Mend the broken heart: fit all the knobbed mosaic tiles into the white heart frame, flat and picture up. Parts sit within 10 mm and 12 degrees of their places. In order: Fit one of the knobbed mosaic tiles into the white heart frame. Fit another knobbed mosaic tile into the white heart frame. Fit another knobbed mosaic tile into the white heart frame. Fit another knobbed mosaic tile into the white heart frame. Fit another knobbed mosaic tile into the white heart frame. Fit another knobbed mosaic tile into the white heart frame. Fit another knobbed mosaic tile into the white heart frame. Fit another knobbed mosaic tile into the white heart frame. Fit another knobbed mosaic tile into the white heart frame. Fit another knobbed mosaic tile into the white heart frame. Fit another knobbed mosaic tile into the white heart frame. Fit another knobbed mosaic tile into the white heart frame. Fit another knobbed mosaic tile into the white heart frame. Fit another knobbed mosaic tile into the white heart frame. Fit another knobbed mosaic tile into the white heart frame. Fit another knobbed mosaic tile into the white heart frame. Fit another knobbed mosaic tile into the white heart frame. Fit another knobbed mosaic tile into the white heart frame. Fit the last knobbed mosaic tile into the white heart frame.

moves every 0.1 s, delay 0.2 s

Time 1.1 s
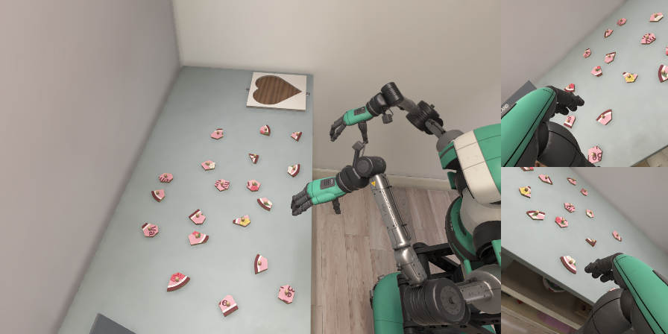C545 R584734520501600500401501516096t515488623i521606624m504606625r487607622l472604602e663735557 L540715424500600499599500484096t515512623i521394624m504394625r487393622l472396602e594706350

hold
Lm500502500
Li498500500m500519499r500511501l500502501
Li496500500m500544485r500542494l502524507
Li495500500m501555462r502563467l506554496
Lm502540457r503550448l507561468
Li498500500m502517470l505538455
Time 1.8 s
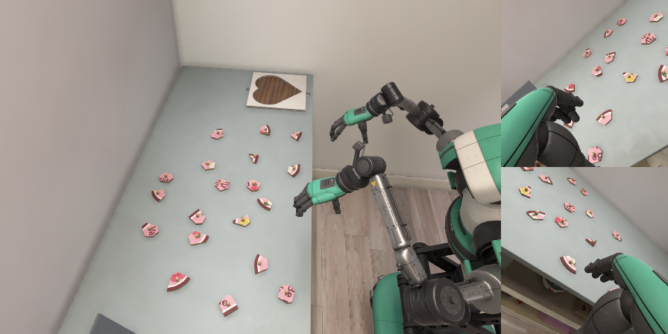C545 R584734520501600500401501516096t515488623i521606624m504606625r487607622l472604602e663735557 L540715424500600499599500484085t515512623i518395624m504429617r487424620l473412608e594706350

Lm501504488l501511465
Lm500501494l500500486
Lm500500495r500499495l500499494
Rm500498500
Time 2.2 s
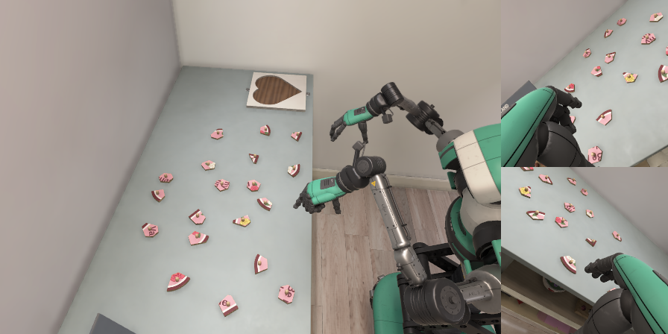C545 R584734520501600500401501516096t515488623i521606624m504606625r487607622l472604602e663735557 L540715424500600499599500484072t515512623i515395624m506457578r490461571l478462563e594706350

Ri498500500m500481499r500489501l500498501 Lr500500498
Ri496500500m500456485r500458494l502476507 Lr500500499
Ri495500500m502445462r502437467l506446496
Rm502460457r503450448l507439468
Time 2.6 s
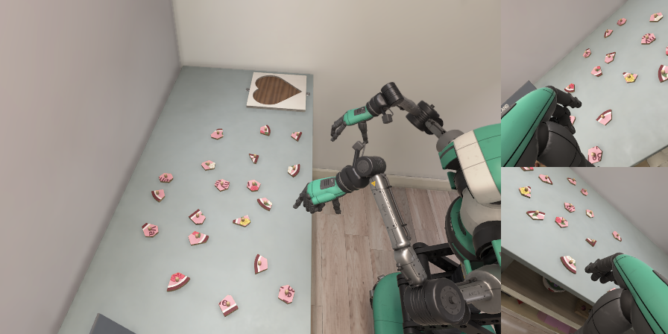C545 R584734520501600500401501516096t515488623i520606624m504593625r487599622l472602603e663735557 L540715424500600499599500484072t515512623i515394624m506456574r490460567l479462560e594706350

Ri498500500m502483470r502478457l505462455
Rm501496487l501489465
Rm500499494l500501487
Rm500500495r500500498l501500496
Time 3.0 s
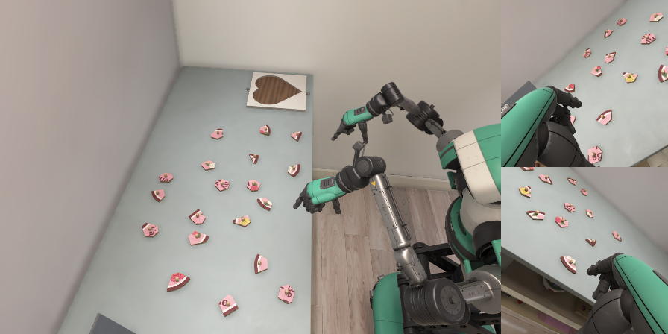C545 R584734520501600500401501516072t515488623i516605624m506544579r490540571l479537566e663735557 L540715424500600499599500484072t515512623i515394624m506456574r490460566l479462560e594706350

Rr500500498l501500498
Rr500500498 L500504499
Rr500500498 L498511497501501499500e498513496
Rl500501499 L497517494501502499500e496522495
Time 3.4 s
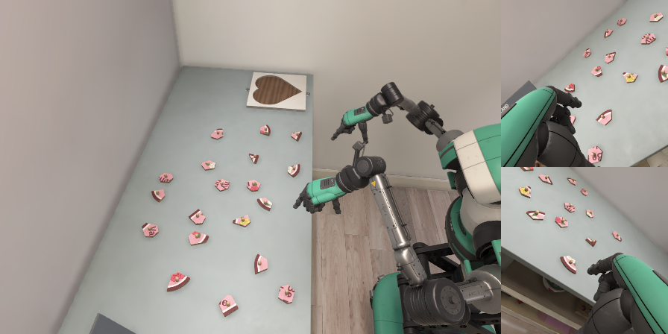C545 R584734520501600500401501516072t515488623i515605624m506544574r490539568l479538562e663735557 L540716424500600499599500483072t515512623i515394624m506456574r490460566l479462560e594706350

L496523491501503499500e497527492
Rr500501499l500501499 L495528488502503499500e499532489
L496530485502502499500e501536488
L497533481502501499500e504539486
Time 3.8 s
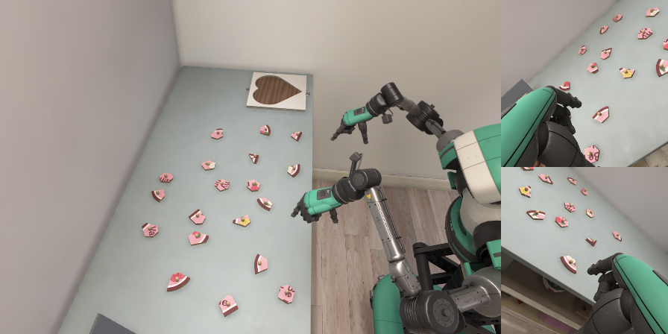C545 R584734520501600500401501516072t515488623i515606624m506544574r490540567l479539561e663735557 L538724421502600501598499480072t515512623i515394624m506456574r490460566l479462560e593714348

L497535477e507540485
L497534475500499500500e511538484
L498532473e513535485
R501499500 L500529473499498501500e515531485
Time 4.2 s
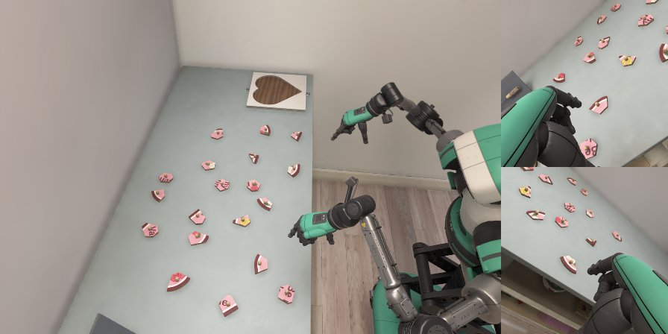C545 R584734520501600500401501516072t515488623i515606624m506544574r490540566l479539560e663735557 L536741411502600503598498479072t515512623i515394624m506456574r490460566l479462560e596735340

L501526474498497501500e515527487
L502521477498497501500e514521489
L502516481498498501500e512516491
L502511487498499501500e509510494
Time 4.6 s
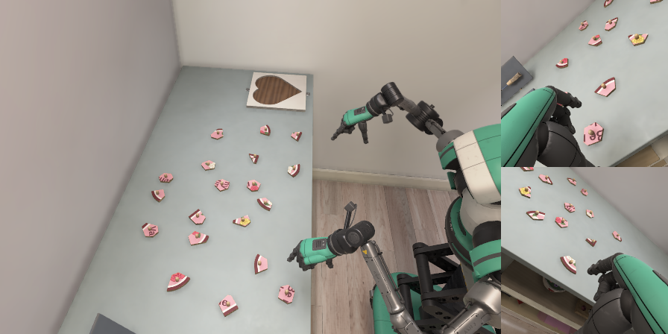C545 R584734520501600500401501516072t515488623i515606624m506544574r490540566l479539560e663735557 L537752400501600502598500483072t515512623i515394624m506456574r490460566l479462560e602747334

L501505493e504505498
Le501501500
hold
L500500501
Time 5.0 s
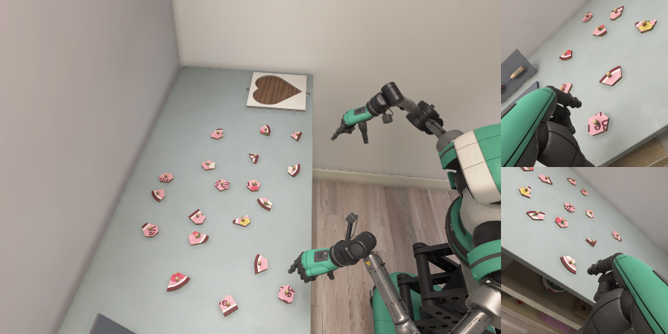C545 R584734520501600500401501516072t515488623i515606624m506544574r490540566l479539560e663735557 L537755396500600500599500484072t515512623i515394624m506456574r490460566l479462560e605750332

hold
hold
R499500498499500500500
R497501495497499500500
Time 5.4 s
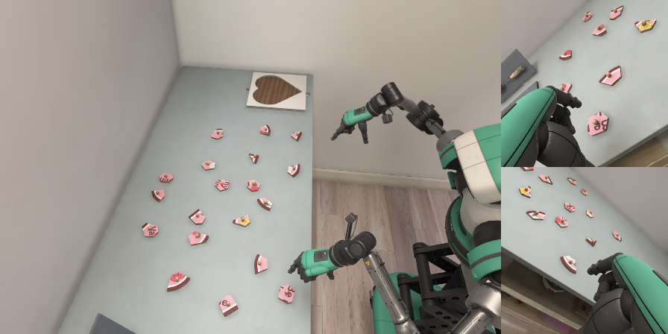C545 R584734520501600500401501516072t515488623i515606624m506544574r490540566l479539560e663735557 L537755396500600500599500484072t515512623i515394624m506456574r490460566l479462560e605750332

R494501491494499501500
R492502487490499501500
R489502482487499501500e494504498
R487502477484498501500e493505498
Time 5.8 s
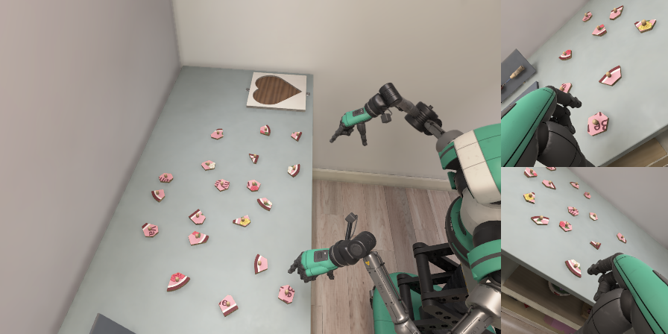C545 R581735516500600491401501515072t515488623i515606624m506544574r490540566l479539560e661737556 L537755396500600500599500484072t515512623i515394624m506456574r490460566l479462560e605750332

R485501473481498501500e492507497
R484500469477499500500e491510496
R483497466474500499500e489511495
R482495463470500498500e488513494
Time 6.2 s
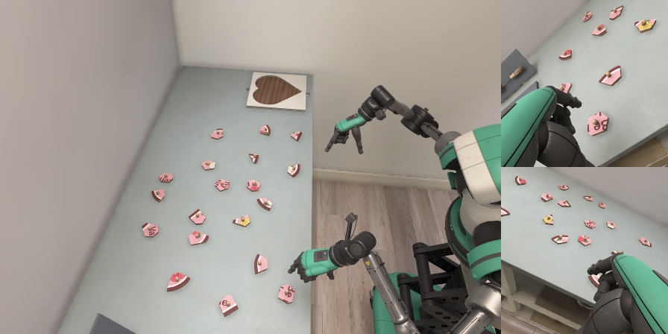C545 R576735505500595468401504512072t515488623i515606624m506544574r490540566l479539560e658739555 L537755396500600500599500484072t515512623i515394624m506456574r490460566l479462560e605750332

R480491461466500497500e487514492
R479486461463501495500e486515491
R479482463460502493500e486516490
R477478466457503489500e486518488
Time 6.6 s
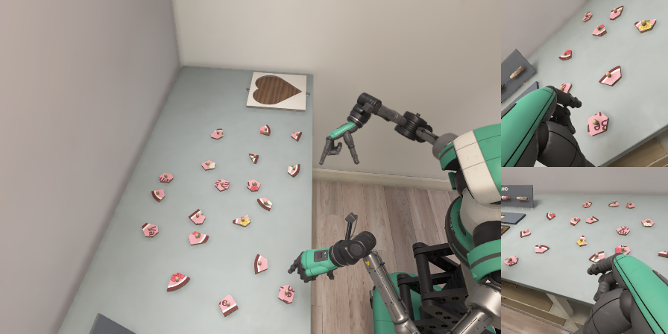C545 R567731487503569428401513508072t515488623i515606624m506544574r490540566l479539560e653744552 L537755396500600500599500484072t515512623i515394624m506456574r490460566l479462560e605750332

R475474470453504485500e485519486
R474473477450504481500e486520485
R476476486450502476500e490519486
R481480495454499474500e494515489
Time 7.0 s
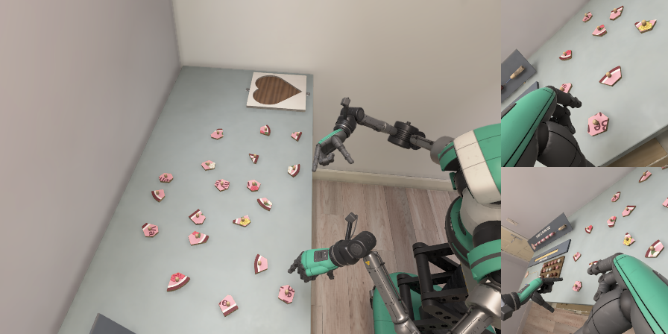C545 R556717470506499400408538494072t515488623i515606624m506544574r490540566l479539560e644754545 L537755396500600500599500484072t515512623i515394624m506456574r490460566l479462560e605750332

R489487502461496475500e500511494
R497491507467493476500e504508498
R501492510470491477500e507506501
R502493513471490478500e508504502
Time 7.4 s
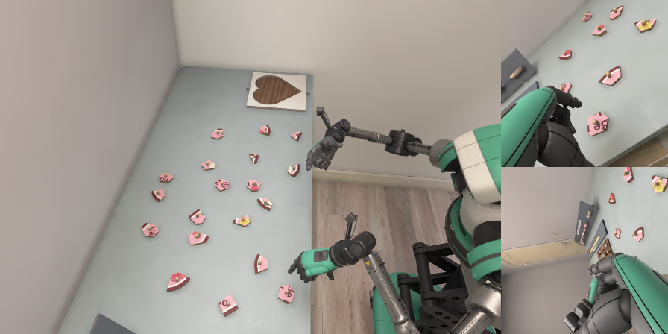C545 R550708471498441419428557460072t515488623i515606624m506544574r490540566l479539560e643759542 L537755396500600500599500484072t515512623i515394624m506456574r490460566l479462560e605750332

R500494516471490477500e508503503
R498495519470489476500e508503503
R495499522470489476500e508504502
R492501525469490476500e508503502
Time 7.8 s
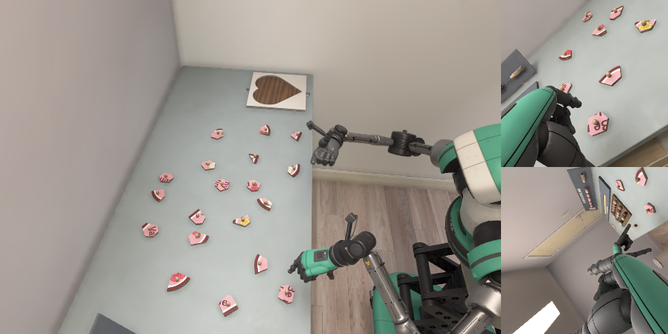C545 R549705478484417446453554430072t515488623i515606624m506544574r490540566l479539560e646760543 L537755396500600500599500484072t515512623i515394624m506456574r490460566l479462560e605750332

R489505527468490475500e508503502
R487509529468490474500e508503502
R485514530467490474500e508503502
R484518531466490474500e508502502
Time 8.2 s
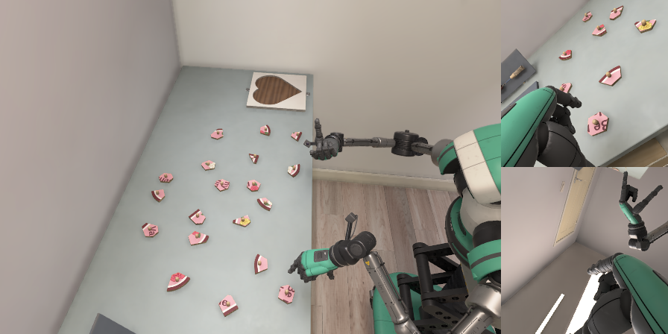C545 R543707492452413488485522404072t515488623i515606624m506544574r490540566l479539560e650761545 L537755396500600500599500484072t515512623i515394624m506456574r490460566l479462560e605750332

R483524531466491474500e508502502
R483529531466491475500e509502502
R484534530465492475500e508502502
R482539528464492473500e507502502
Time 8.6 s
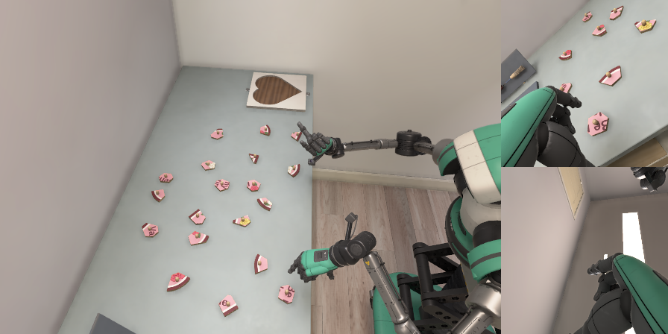C545 R534719507421441517499474404072t515488623i515606624m506544574r490540566l479539560e654761546 L537755396500600500599500484072t515512623i515394624m506456574r490460566l479462560e605750332

R474548525463491466500e502503499
R465547517469491463500e492502496
R464535507480493466500e482500493
R467525503487495469500e478500491
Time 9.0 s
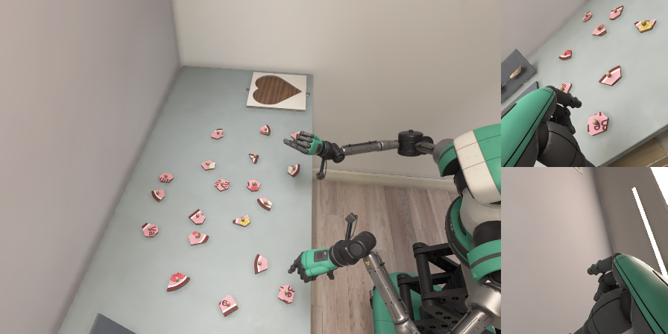C545 R522740518403497523485432428072t515488623i515606624m506544574r490540566l479539560e654762546 L537755396500600500599500484072t515512623i515394624m506456574r490460566l479462560e605750332

R472520505490498470500e477498490
R477519509490502471500e477496489
R482516510489505472500e477495489
R487515512488508473500e477494489
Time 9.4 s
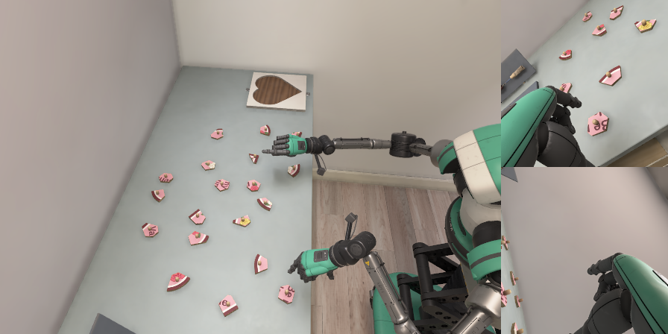C545 R511752519409538517460432438072t515488623i515606624m506544574r490540566l479539560e647761543 L537755396500600500599500484072t515512623i515394624m506456574r490460566l479462560e605750332

R491514513488510473500e478493490
R495511513488511474500
R500509512488513476500
R503506510489515478500
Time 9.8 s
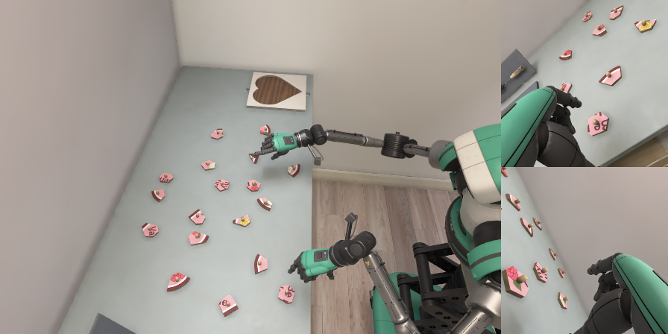C545 R507760525435574516428446457072t515488623i515606624m506544574r490540566l479539560e637758539 L537755396500600500599500484072t515512623i515394624m506456574r490460566l479462560e605750332

R504504507490515478500e480488486
R503500501490513479500e476487482
R499496489492508482500
R493493476495501485500e472483473
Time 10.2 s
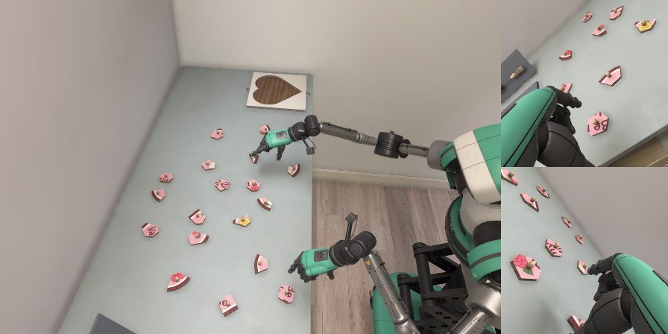C545 R509764528466593512407469483072t515488623i515606624m506544574r490540566l479539560e628753534 L537755396500600500599500484072t515512623i515394624m506456574r490460566l479462560e605750333

R490490467497495489500e473483470
R490491462498491492500e478484471
R492492462498489494500e482484473
R494492463499489495500e485484475
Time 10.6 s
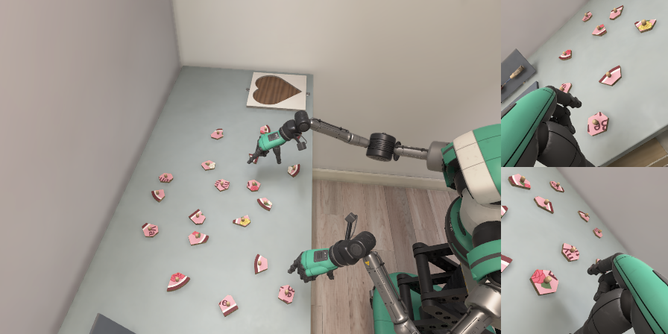C545 R506760515488599504402488482072t515488623i515606624m506544574r490540566l479539560e614744520 L537755396500600500599500484072t515512623i515394624m506456574r490460566l479462560e604750333

R497492465499490496500e488486478
R499494467499491496500e490487479
R500494470500491496500e491487481
R501494474500492497500e493489484
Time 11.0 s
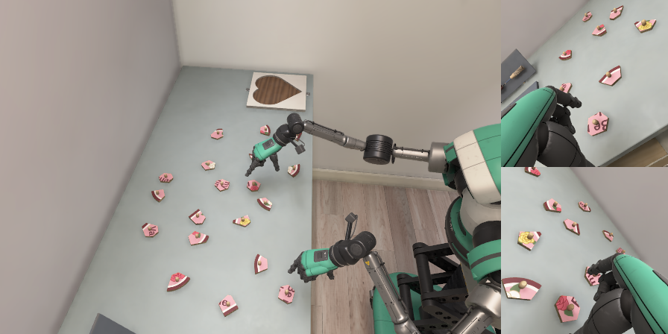C545 R505758499495600500406495467072t515488623i515606624m506544574r490540566l479539560e608738510 L537755396500600500599500484072t515512623i515394624m506456574r490460566l479462560e605749332

R501496478500493497500
R501496482500495498500
R502498486500496499500
R501498491500497499500
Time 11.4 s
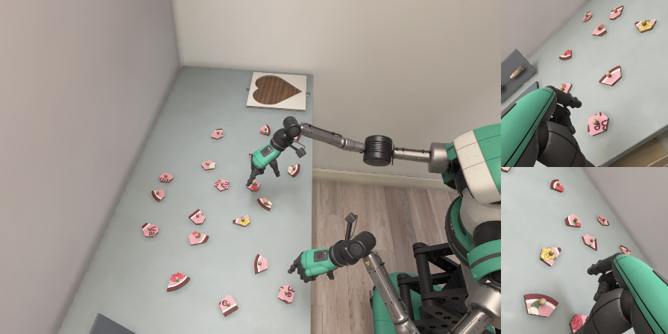C545 R505756490499600500409499458072t515488623i515606624m506544574r490540566l479539560e606734504 L537755396500600500599500484072t515512623i515394624m506456574r490460566l479462560e605749332

R501499495
R501499498
hold
hold
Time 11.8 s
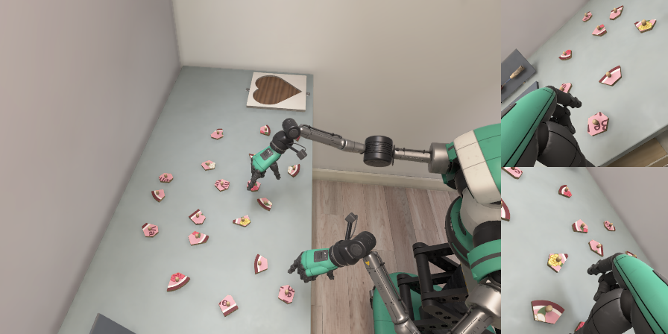C545 R506755487500600500411500455072t515488623i515606624m506544574r490540566l479539560e606732502 L537755396500600500599500484072t515512623i515394624m506456574r490460566l479462560e605750332

R500514500t500501500i500499500
R500529500t500506502i500494502
R500537500t500511501i500489501
R500536500t500514500i500485498
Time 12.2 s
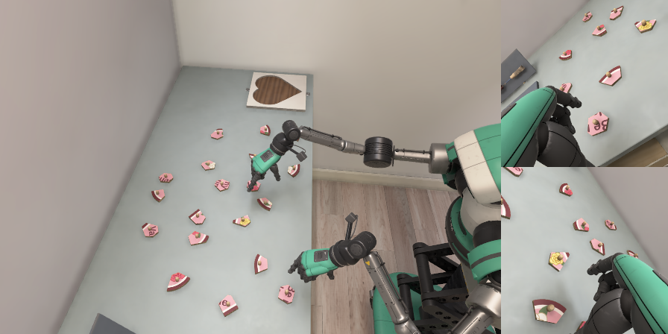C545 R506761487500600500411500455069t515490623i515604624m506544574r490540566l479539560e606736503 L537755396500600500599500484072t515512623i515394624m506456574r490460566l479462560e605750332

R500528500t500511498i500488496
R501518501t500509493i500490489
R501508501t500511486i500489484
R500502500t501510485i501490487
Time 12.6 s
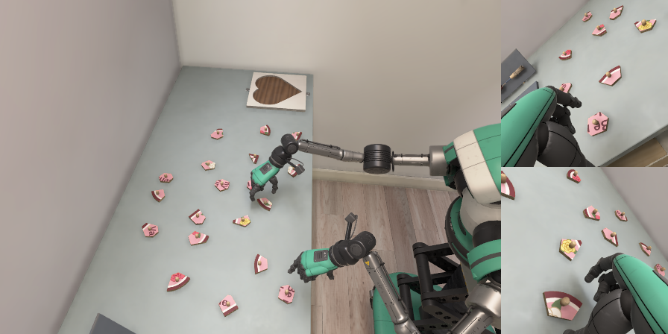C545 R506774487500600500411500455044t515506622i515585620m506544574r490540566l479539560e608744503 L537755396500600500599500484072t515512623i515394624m506456574r490460566l479462560e605750332

Rt501510489i501490494
Rt501512495i501490499
Rt501510498
Rt501509499i501495500
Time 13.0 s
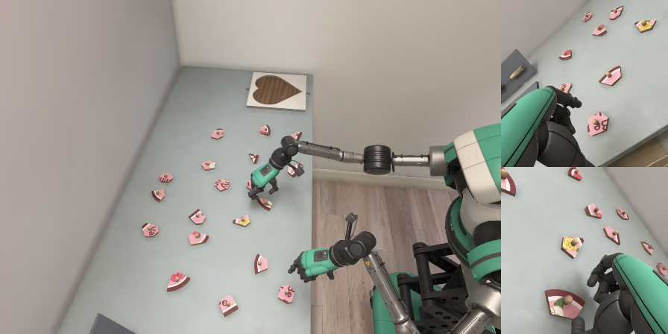C545 R506775487500600500411500455026t517517607i516573608m506544574r490540566l479539560e608744503 L537755396500600500599500484072t515512623i515394624m506456574r490460566l479462560e605749332

Rt499499499i500498499l500500499
R501501499t499493500i500499500
R504507493t500498500i500498500
R505512490t501503500
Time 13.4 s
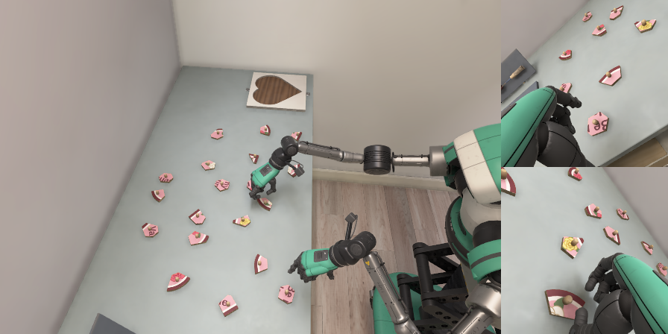C545 R506775486500600500411500455017t516523606i517567607m506544574r490540566l478539559e608744503 L537755396500600500599500484072t515512623i515394624m506456574r490460566l479462560e605750332

R503514494
R501512498t500505500
R500509500t500505499i501495498r500500499
R500506500t500499500i500499500
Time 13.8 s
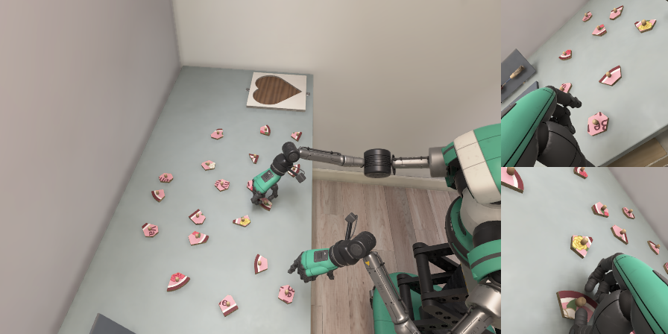C545 R507780484500600500411500455013t517526606i517565608m506543574r490540566l478539559e609749503 L537755396500600500599500484072t515512623i515394624m506456574r490460566l479462560e605750332

Rt500501500i500498500
Ri499502501
Ri500502500
hold
Rt500503500i500496500
